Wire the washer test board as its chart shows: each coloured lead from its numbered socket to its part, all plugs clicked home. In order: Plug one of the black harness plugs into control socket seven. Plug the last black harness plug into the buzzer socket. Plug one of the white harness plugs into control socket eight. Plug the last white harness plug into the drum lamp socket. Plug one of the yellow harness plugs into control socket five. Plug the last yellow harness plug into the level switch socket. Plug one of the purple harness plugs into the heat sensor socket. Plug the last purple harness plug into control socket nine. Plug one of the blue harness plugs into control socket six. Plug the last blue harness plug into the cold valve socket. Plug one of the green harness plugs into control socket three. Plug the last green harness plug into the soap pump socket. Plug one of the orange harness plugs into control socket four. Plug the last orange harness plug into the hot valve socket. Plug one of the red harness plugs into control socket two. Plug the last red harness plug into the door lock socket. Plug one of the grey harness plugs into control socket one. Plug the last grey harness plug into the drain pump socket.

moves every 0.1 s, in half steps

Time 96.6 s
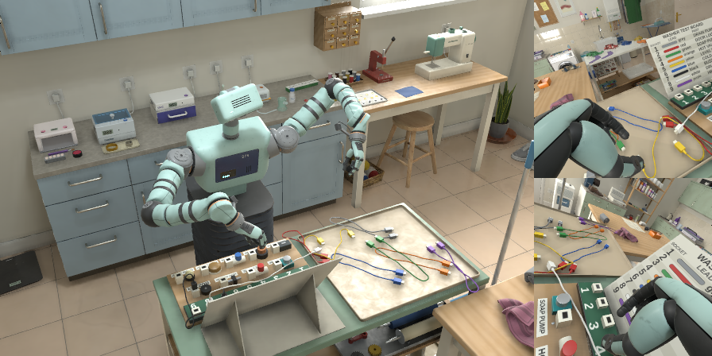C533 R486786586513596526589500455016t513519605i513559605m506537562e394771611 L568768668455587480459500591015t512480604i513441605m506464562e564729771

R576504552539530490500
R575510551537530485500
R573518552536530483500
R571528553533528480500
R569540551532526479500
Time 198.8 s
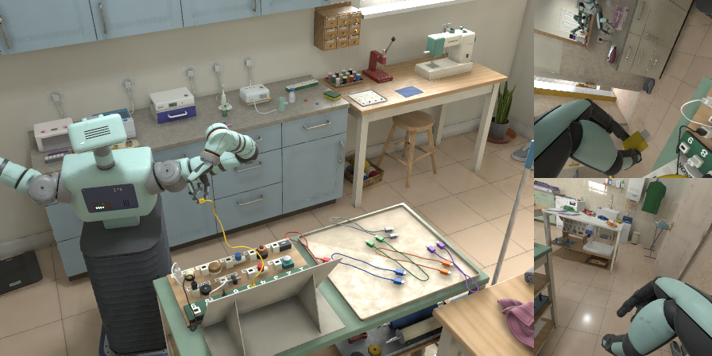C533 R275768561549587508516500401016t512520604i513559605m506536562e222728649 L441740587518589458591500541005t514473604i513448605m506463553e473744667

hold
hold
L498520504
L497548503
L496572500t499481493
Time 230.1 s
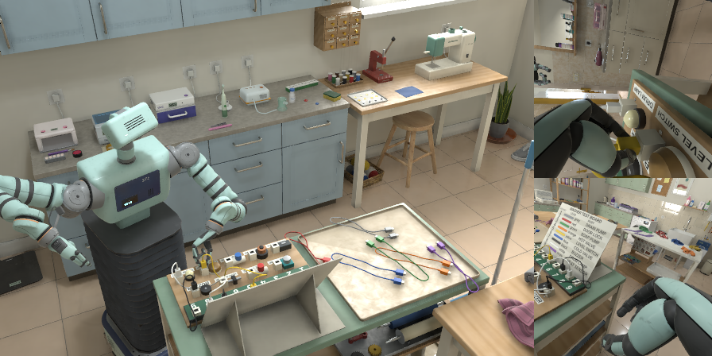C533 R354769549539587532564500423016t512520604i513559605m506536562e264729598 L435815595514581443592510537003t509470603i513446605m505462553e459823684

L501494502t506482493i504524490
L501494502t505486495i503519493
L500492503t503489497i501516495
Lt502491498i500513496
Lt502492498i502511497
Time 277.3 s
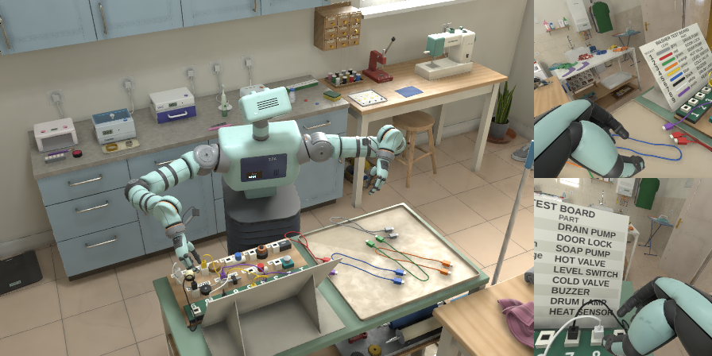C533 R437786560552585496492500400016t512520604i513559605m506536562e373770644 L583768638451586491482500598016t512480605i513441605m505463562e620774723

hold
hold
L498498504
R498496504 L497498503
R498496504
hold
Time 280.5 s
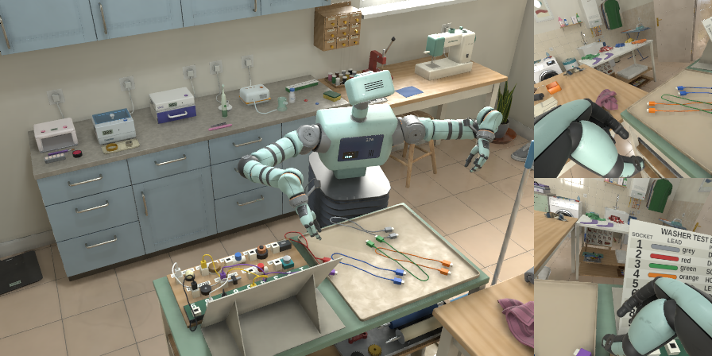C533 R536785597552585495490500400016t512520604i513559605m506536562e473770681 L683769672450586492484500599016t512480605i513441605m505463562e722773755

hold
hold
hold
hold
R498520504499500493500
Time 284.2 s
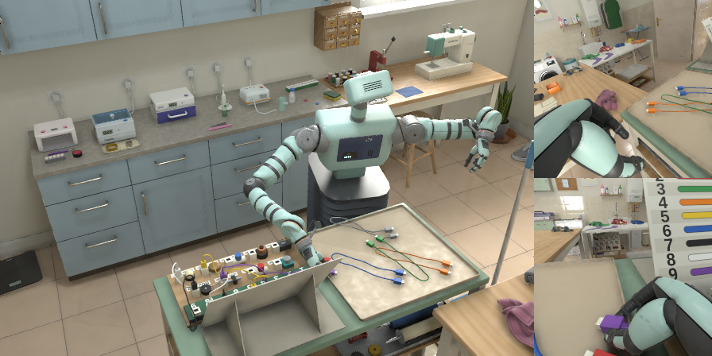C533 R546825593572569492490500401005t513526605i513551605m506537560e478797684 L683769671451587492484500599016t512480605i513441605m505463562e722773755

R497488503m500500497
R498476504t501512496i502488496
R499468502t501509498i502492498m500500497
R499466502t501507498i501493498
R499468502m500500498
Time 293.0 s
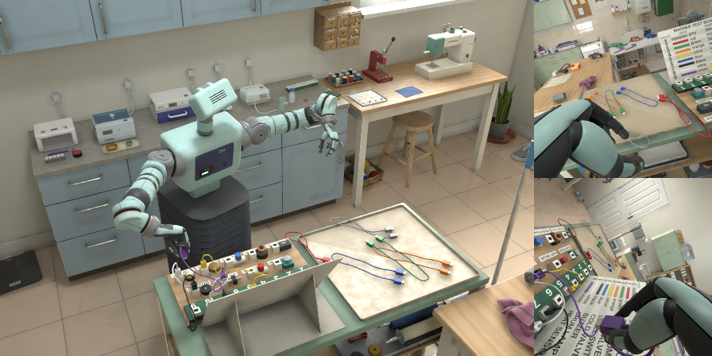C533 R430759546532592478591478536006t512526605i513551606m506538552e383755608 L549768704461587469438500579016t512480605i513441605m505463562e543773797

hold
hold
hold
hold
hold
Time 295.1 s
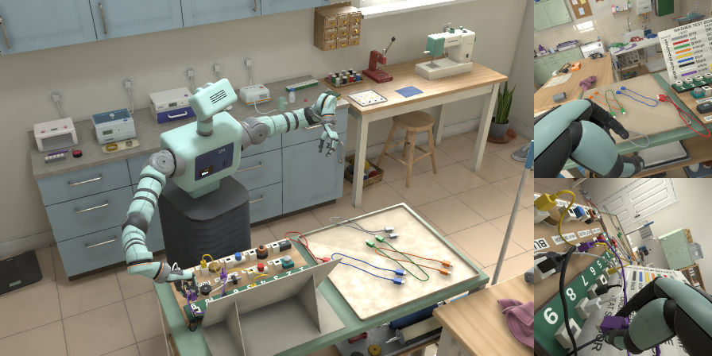C533 R433803543532592478590478538006t512526605i513551606m506538552e377782608 L549769704461587469438500578016t512480605i513441605m505463562e542773797

R500558503
R500528503
R498506504
hold
hold
hold
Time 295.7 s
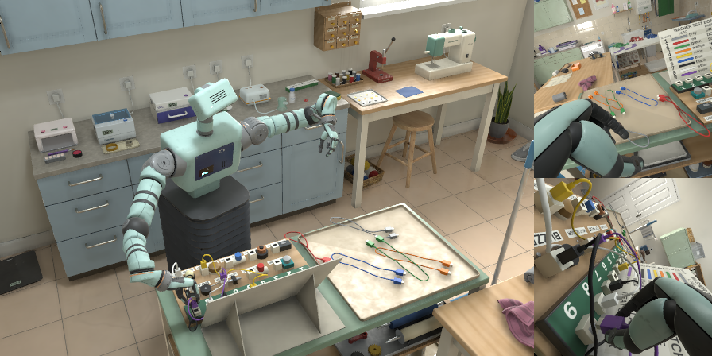C533 R433809544532592478590478538006t512526605i513551606m506538552e376787609 L549769704461587469438500578016t512480605i513441605m505463562e542773797

hold
R500496500
hold
hold
hold
R500504503t501510497i502490497
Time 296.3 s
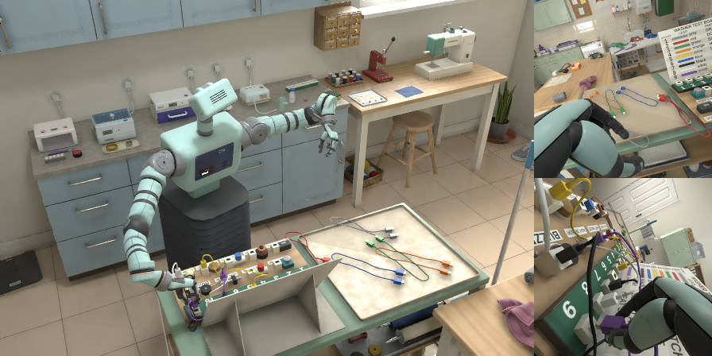C533 R434809543532592478590478538006t512526605i513551606m506538552e377786609 L549769704461587469438500578016t512480605i513441605m505463562e542773797

R501510504500500497500i501491497m500500501
R500508503t501509497
R497504502t501509498i501492498
R496502501m499500501
Rt501508498
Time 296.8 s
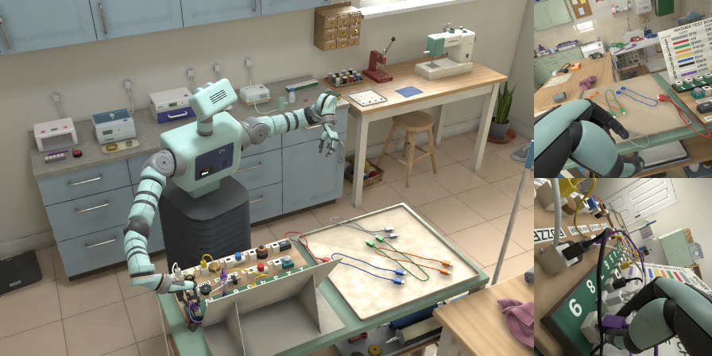C533 R434812543533592479590477538006t512526605i513552606m505537553e377788609 L549769704461587469438500578016t512480605i513441605m505463562e542773797

R496496501500500503500m500500502
R497498500498498507500
R503498500493498513500
R510498503489498521500
R507498502491498517500
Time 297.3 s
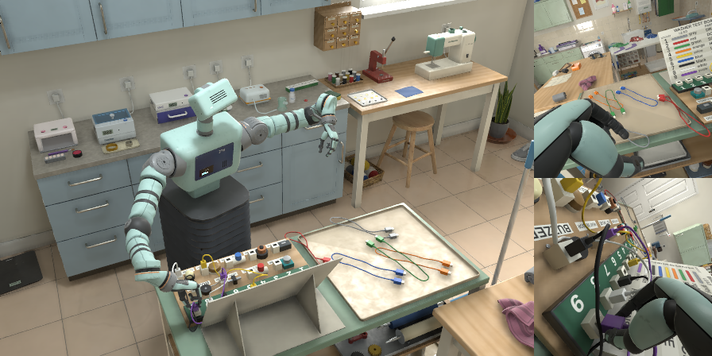C533 R434812543522594474591490540006t512526605i513552606m506537555e378786609 L549769704461587469438500578016t512480605i513441605m505463562e542773797

R504496502496498508500
R500498503493500501500
R498500507486500495500
R496502511481500492500
R494504512480500490500t501509498i502491497
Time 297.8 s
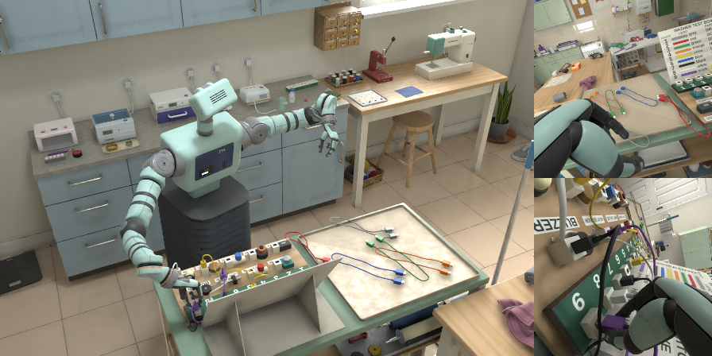C533 R434812544524590463591493541006t512526605i513552606m506537555e373790610 L549769704461587469438500579016t512480605i513441605m505463562e542773797

R494506512481500489500t501510497i502489496m500500499e459528516
R495506509485500491500t502511497i502488496
R495506506491500495500t502513497i502488496m500500498
Rt503514496i502487495
Ri502486495
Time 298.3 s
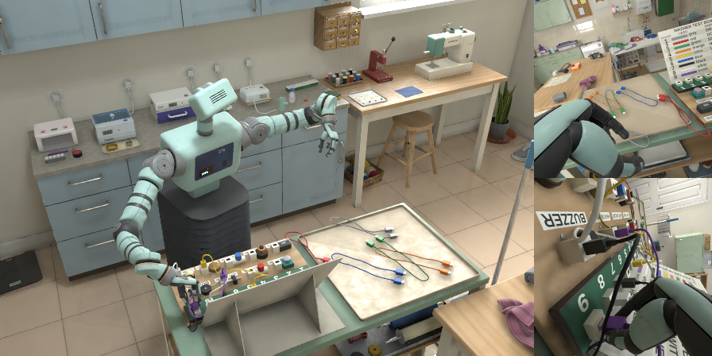C533 R434813545528584454591492541006t511526605i513551605m506538553e366795613 L549769704461587469438500578016t512480605i513441605m505463562e542773797

hold
Rt504518494i503483494
R499504498507500492500t505528488i505473487m500500501
R498506497513502487500t506534483i507467481
R496508498510502490500
R496510498t507533483m500500499
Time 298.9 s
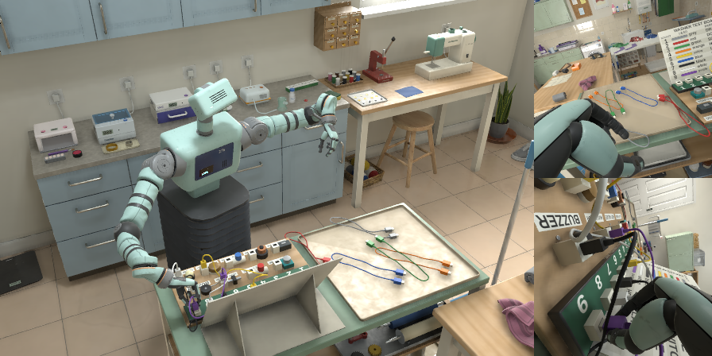C533 R433813545534585458590484540004t510528604i513551606m506537554e366795613 L549769704461587469438500578016t512480605i513441605m505463562e542773797

R497510500
R498510501
R498512501
R500514500
hold
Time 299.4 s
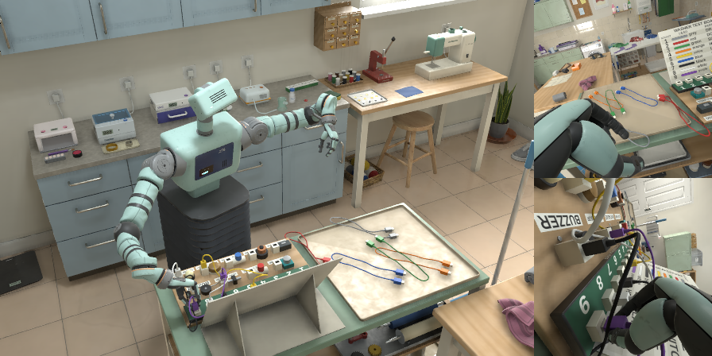C533 R433814545534584458590483540004t509528604i513551606m506537553e366796614 L549769704461587469438500578016t512480605i513441605m505463562e542773797

R500516497
R499516496
R496518495
R496518495
R495518496
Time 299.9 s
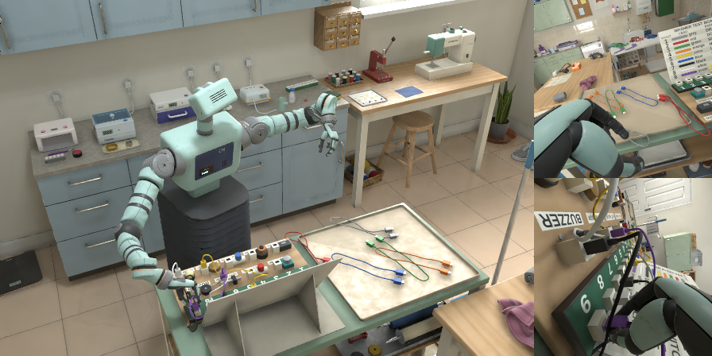C533 R433814545534584458590483540003t509529603i513552606m506537553e367796614 L549769705461587469438500578016t512480605i513441605m505463562e542773797

R496520498
R496520498
hold
R498518497
hold
hold
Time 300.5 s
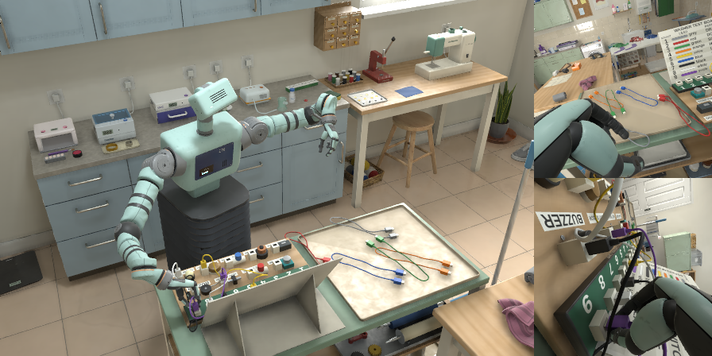C533 R433814545534584458590483540003t508530603i513553606m506537553e366796614 L549769705461587469438500578016t512480605i513441605m505463562e542773797

R500508500t509528487i507467483m500500501
R500498503t506514495i503482492m500499504
Rt506497500i501500498m499499508
R498498501500498503500t505491501i500506499
R500494503500498510500t505490501i500507500
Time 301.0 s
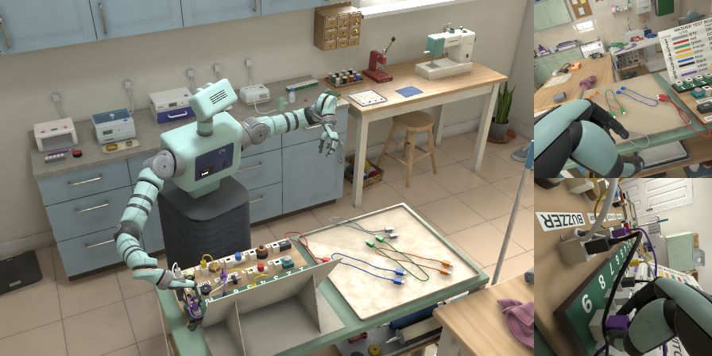C533 R433814545532585459590485540010t512524604i513556605m505536560e366796614 L549769704461587469438500578016t512480605i513441605m505463562e542773797

R504486502499498518500t503491501i500506501m500500502
R506484501500498523500t501496500i500502500m500500502
R506486501499500521500t499500500
R501490502500500513500i500499500
R498494501
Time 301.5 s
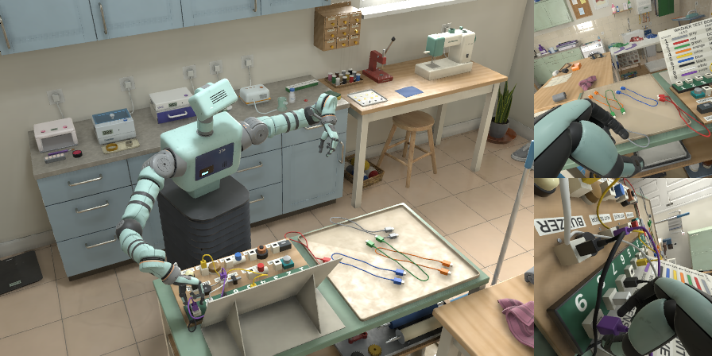C533 R434812545519589459591500541016t513519604i513560605m505536562e369790611 L549769704461587469438500578016t512480605i513441605m505463562e542773797

hold
Rt500503500i500498500
Rt500505500i500495500
hold
Rt500504500i500495500
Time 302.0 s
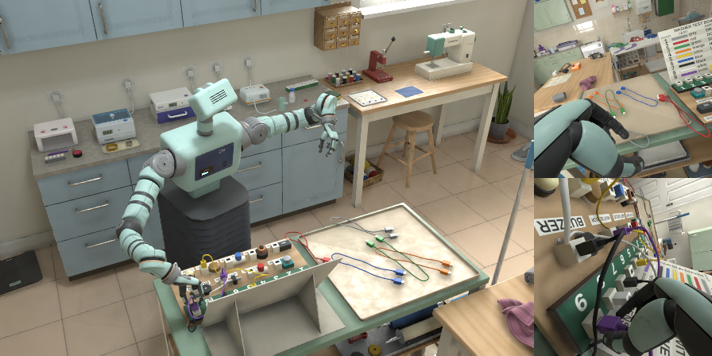C533 R434812544519589459591500541011t513522604i513556605m505536562e370790611 L549769704461587469438500578016t512480605i513441605m505463562e542773797

Rt500499500i500495500
Ri500495500
Ri500495500
Ri501494500
Rt500504499i500497499
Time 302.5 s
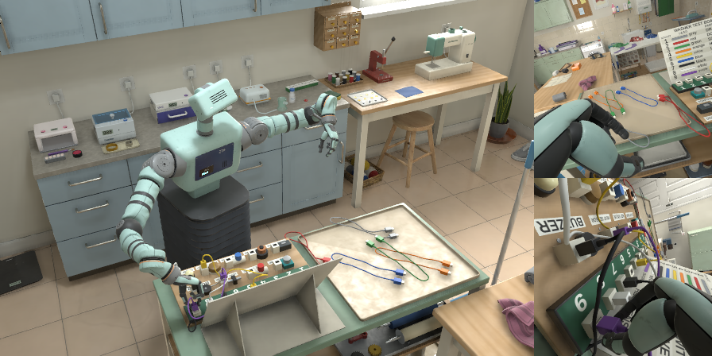C533 R434812545519589459591500541009t513521605i513549606m505536562e370790611 L549769704461587469438500578016t512480605i513441605m505463562e542773797

Rt501511498i502491497m500500498
Rt501517496i502486494m500500497
Rt501517495i502485493
Rt501517495i503483493m500500497
hold
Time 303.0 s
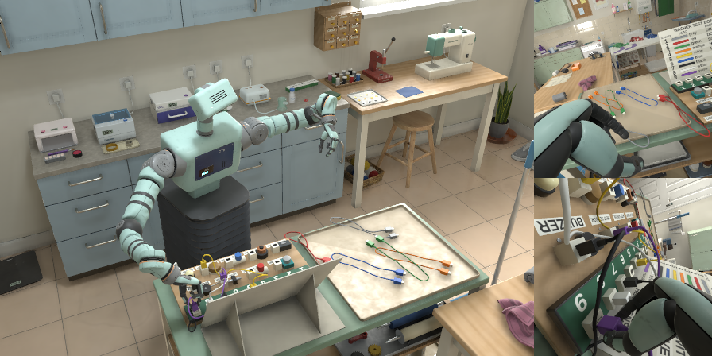C533 R434812545519589459591500541007t513523604i514549605m505537559e370790611 L549769704461587469438500578016t512480605i513441605m505463562e542773797

Ri503484494m500500497
Rt501517495
hold
Rm500500497
hold
R498500501
hold
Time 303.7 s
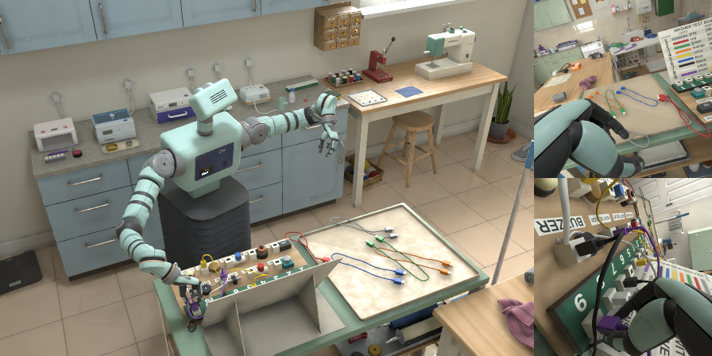C533 R434812545519589459591500541006t513524604i514549606m505537554e370790611 L549769704461587469438500578016t512480605i513441605m505463562e542773797

Rt501518495i502483493m500501499
hold
hold
R498506501503498498500t503526490i504475488
R497510500505498494500t504534484i506468481
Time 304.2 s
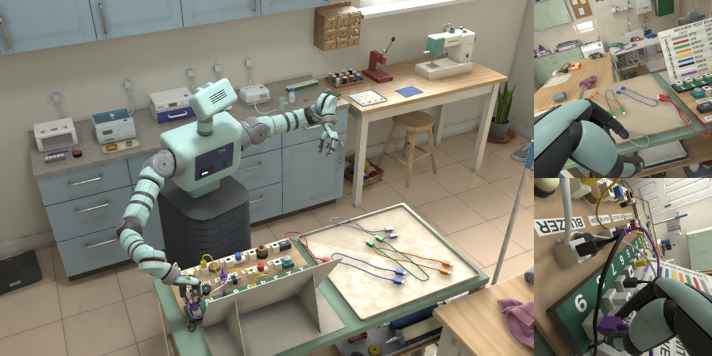C533 R434812545521589460591498542006t512524605i513549605m505538553e370790611 L549769704461587469438500578016t512480605i513441605m505463562e542773797

R493512498504498495500i506468480
R493514498t505534483
R494514499i507467480
R496516501
R497516500
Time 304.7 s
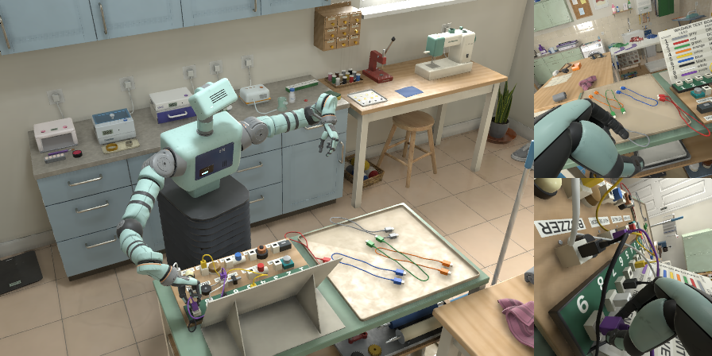C533 R434812545523589461591495542005t511525604i513549605m505538553e370791611 L549769705461587469438500578016t512480605i513441605m505463562e542773797

R500516500
R500518497
R501518494
R498518494
R495518494
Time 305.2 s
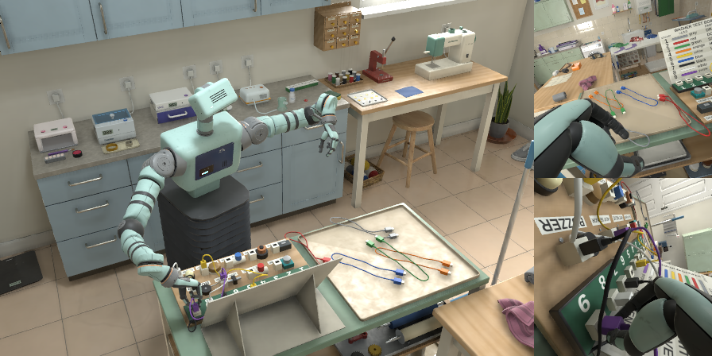C533 R434813545523589461591496542005t510526604i513549606m505538553e371791611 L549769705461587469438500578016t512480605i513441605m505463562e542773797

R494514495
R490514497
R492514499
R493516501
hold
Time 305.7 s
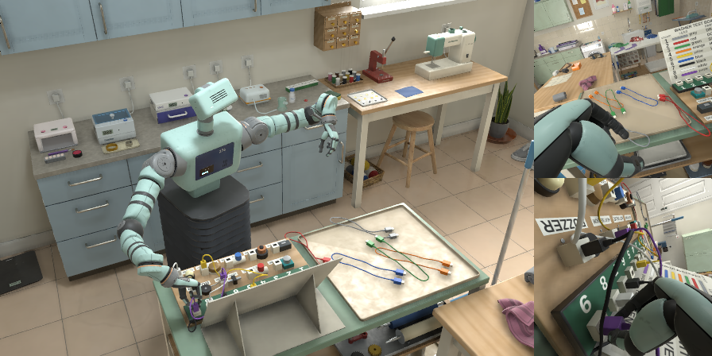C533 R434814545523589461591495542004t509527603i513550606m505538553e370791611 L549769705461587469438500578016t512480605i513441605m505463562e542773797

R497514500
R496514498
R495514496
hold
hold
hold
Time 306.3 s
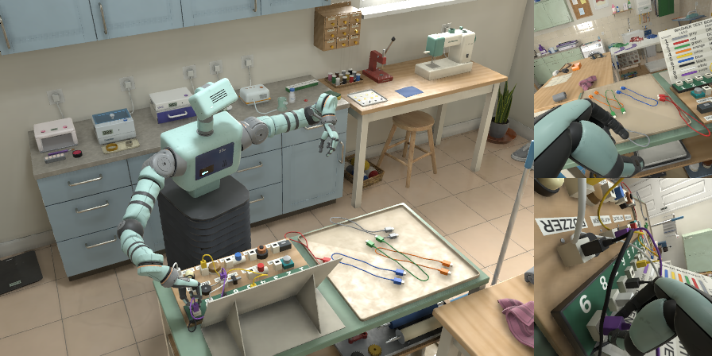C533 R434814545523589461591495542004t509527603i513550606m505538553e370791611 L549769705461586469438500578016t512480605i513441605m505463562e542773797

R497506500t507530487i507467482m500500499
R497498502t506523492i505473488
R497494502t505518494i504478491
R497492502t504516496i503480493
Rt504514496i503483494
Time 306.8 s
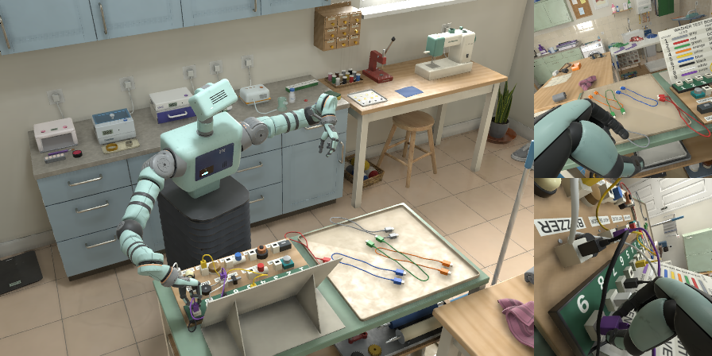C533 R434813545522589461591496542006t512526604i518550607m505538552e370791611 L549769704461587469438500578016t512480605i513441605m505463562e542773797

Rt503512497i500484495
Rt502511497i497486495
Rt502510497i499486495
Rt502510498i500487496m500500501
Ri501488496
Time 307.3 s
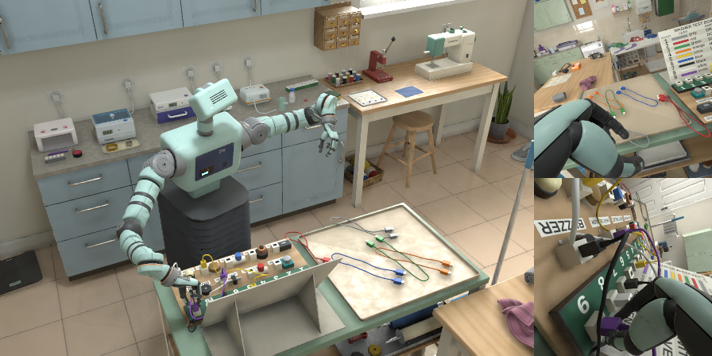C533 R434813545522589461590496542007t511525605i513550607m505538552e370791611 L549769704461587469438500578016t512480605i513441605m505463562e542773797

Rt502506498i501493497m500500502
Rt502500499i500502498m500500504
Rt502495500i500508499m500498507
Rt502495500i500508499m500499507
Ri500507500
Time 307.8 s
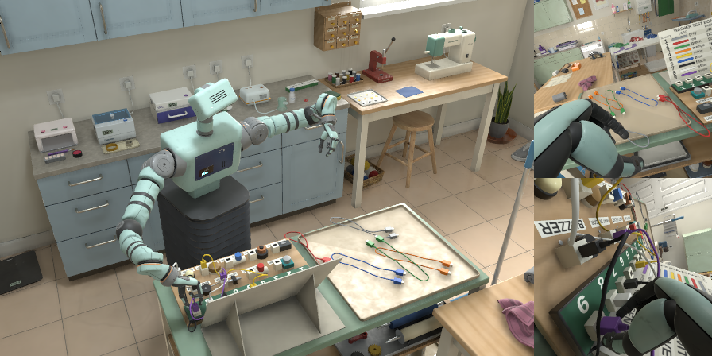C533 R434813545522589461591496542014t513520605i513558605m505536560e370790611 L549769704461587469438500578016t512480605i513441605m505463562e542773797

Rt500498500i500503500
Rm500500503
hold
hold
R498494504m500501501
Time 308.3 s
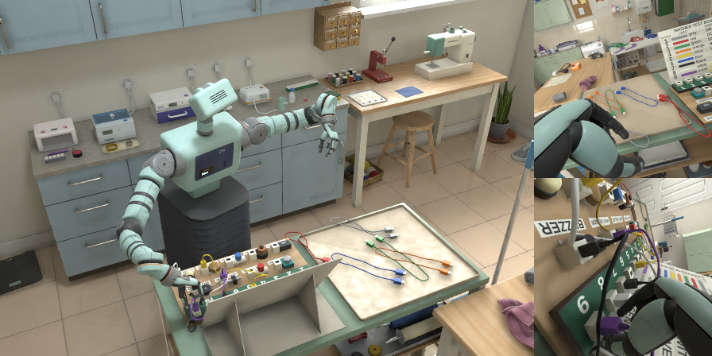C533 R434813545522589461591496542016t513519605i513560605m505536563e370790611 L549769704461587469438500578016t512480605i513441605m505463562e542773797

R497474512501502502500
R496448521504506502500
R507428528512518503500m500500499
R522418531521530507500
R537426525526538508500
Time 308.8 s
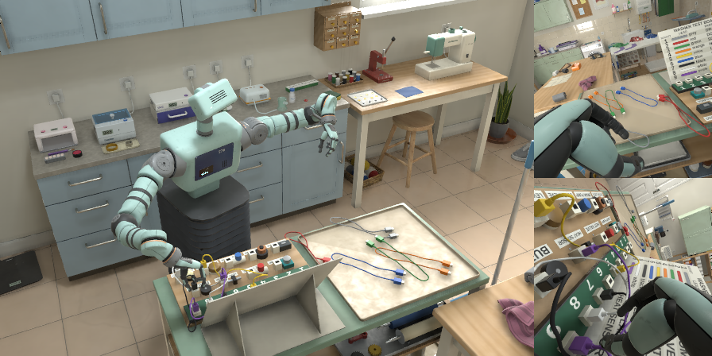C533 R435799550514593467596496529017t513519605i513560605m505537563e367783610 L549769704461587469438500578016t512480605i513441605m505463562e542773797

R546442517529544505500
R553458512531544504500
R555468513531544501500
R555476513530544497500
R557482514531544494500
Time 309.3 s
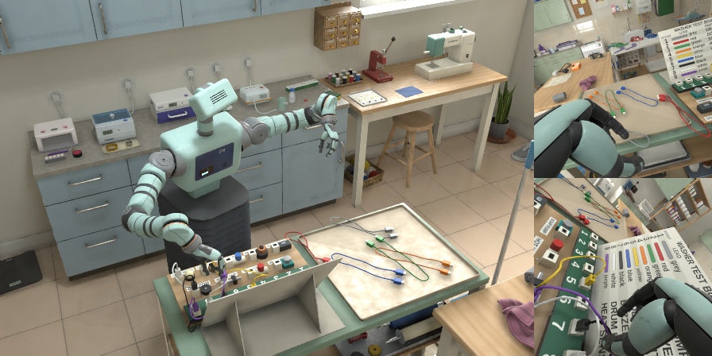C533 R451788555502600495598497482016t513519605i513560605m505537563e378773607 L549769704461587469438500578016t512480605i513441605m505463562e542773797

R558486513529544492500
R559488515528544491500
R559492515529544488500
R559494515526544485500
R559496515525544483500
